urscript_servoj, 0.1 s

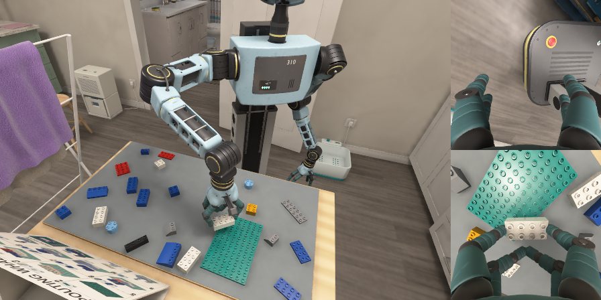R joints 99 52 -114 90 -84 74 -64, 512 -293 900, -1 0 -100, 15 -99 0, 56, tips 18 -35 130, 19 38 131, -19 5 124, -19 -5 124. L joints -35 -7 24 70 -154 42 -134, 59 268 469, 0 -17 -98, 0 -98 17, 112, tips 19 66 131, 19 -66 131, -19 -66 131, -19 66 131. Torso joints 698. Base. Camera 947 -386 1499, -76 17 -62, 20 98 3
servoj([1.7312, 0.9133, -1.9875, 1.5635, -1.4646, 1.2914, -1.1101]) # right
rq_move(127) # right
set_thumb([0.018, -0.035, 0.130]) # right
set_index([0.019, 0.038, 0.131]) # right
set_middle([-0.019, 0.005, 0.124]) # right
set_ring([-0.019, -0.005, 0.124]) # right
servoj([-0.6132, -0.1274, 0.4158, 1.2258, -2.6915, 0.7416, -2.3401]) # left
rq_move(0) # left
set_thumb([0.019, 0.066, 0.131]) # left
set_index([0.019, -0.066, 0.131]) # left
set_middle([-0.019, -0.066, 0.131]) # left
set_ring([-0.019, 0.066, 0.131]) # left
set_torso([0.698])
set_base([0.000, 0.000, 0.0000])

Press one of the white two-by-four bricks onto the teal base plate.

servoj([1.7347, 0.7720, -2.0135, 1.4131, -1.3982, 1.2740, -0.6479]) # right
rq_move(160) # right
set_thumb([0.018, 0.000, 0.119]) # right
set_index([0.019, -0.015, 0.108]) # right
set_middle([-0.019, -0.011, 0.114]) # right
set_ring([-0.019, 0.011, 0.114]) # right
servoj([-0.6143, -0.1275, 0.4158, 1.2273, -2.6905, 0.7422, -2.3406]) # left
set_base([0.000, 0.000, 0.0001])
